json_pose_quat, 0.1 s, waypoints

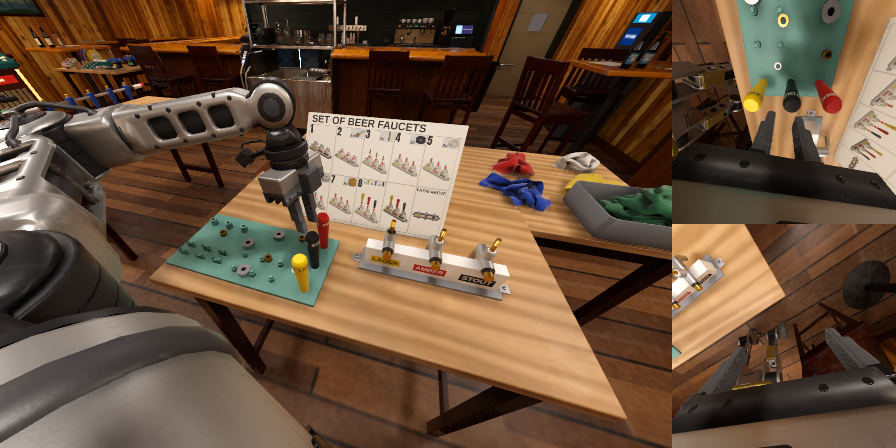R 377 -282 310, 0 0 -100, 0 -100 0, 110. L 349 282 164, 2 -17 -99, 100 8 0, 25. Base. Head 34 42. Camera 109 47 455, 61 42 -67, 57 -82 0
{"right": {"position": [0.377, -0.282, 0.310], "rotation": [0.001, -1.000, 0.001, 0.001], "gripper": 0.110}, "left": {"position": [0.349, 0.282, 0.164], "rotation": [0.063, 0.674, 0.734, -0.057], "gripper": 0.025}, "base": [0.000, 0.000, 0.000], "head": [0.602, 0.735]}

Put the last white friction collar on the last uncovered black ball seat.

{"right": {"position": [0.376, -0.281, 0.310], "rotation": [0.000, -1.000, 0.000, 0.000]}, "left": {"position": [0.320, 0.322, 0.113], "rotation": [0.062, 0.672, 0.736, -0.058]}, "base": [0.000, 0.000, 0.001], "head": [0.600, 0.733]}
